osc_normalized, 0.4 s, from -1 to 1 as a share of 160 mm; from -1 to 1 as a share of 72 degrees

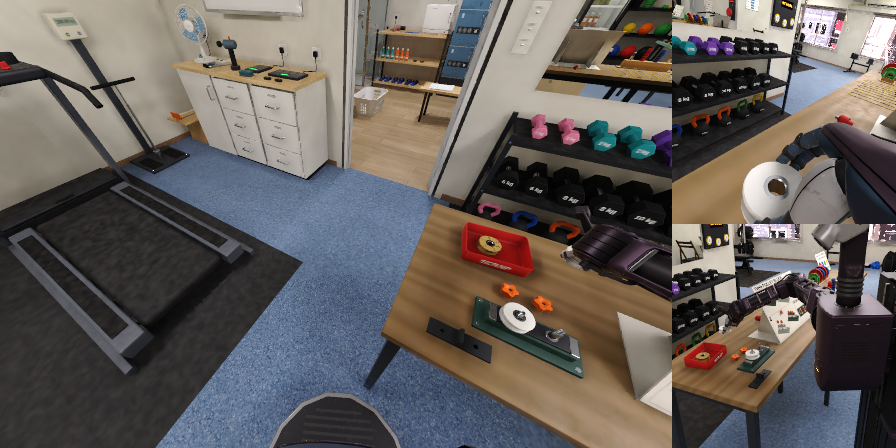R 474 -557 86, 49 -14 -86, -14 -99 8, 47, tips 13 8 104, 20 70 105, 6 66 105, -8 36 47, -18 35 43. Base. Camera 130 2 526, 68 5 -73, 7 -100 0

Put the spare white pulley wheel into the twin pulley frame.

[0.085, 0.293, 0.107, -0.002, -0.003, 0.172, 0.21, 0.000, 0.000, 0.000, 0.000, 0.000, 0.000, 0.000, 0.000, 0.000, 0.000, 0.000, 0.000, 0.000, 0.000, 0.000, 0.000, 0.000, 0.000]
